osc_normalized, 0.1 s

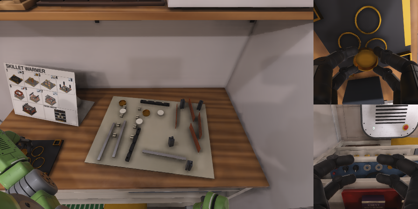R 173 -190 768, 1 0 -100, 0 100 0, 34, tips 19 -25 130, 18 25 131, -18 25 131, -18 -25 130. L 381 608 949, 4 8 -100, -94 33 -1, 24, tips 19 20 146, 18 -21 146, -18 -21 146, -18 21 146. Base. Head 0 49. Camera 109 2 1592, 66 0 -75, 0 -100 0

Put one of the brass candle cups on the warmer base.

[-0.003, 0.002, 0.001, 0.000, 0.000, 0.000, 0.47, 0.000, 0.000, 0.000, 0.000, 0.000, 0.000, 0.000, 0.000, 0.000, 0.000, 0.000, 0.000, -0.048, 0.032, -0.002, 0.001, -0.003, 0.031, 0.85, 0.000, 0.000, 0.000, 0.000, 0.000, 0.000, 0.000, 0.000, 0.000, 0.000, 0.000, 0.000, 0.000, 0.000, 0.000, 0.000, 0.000]
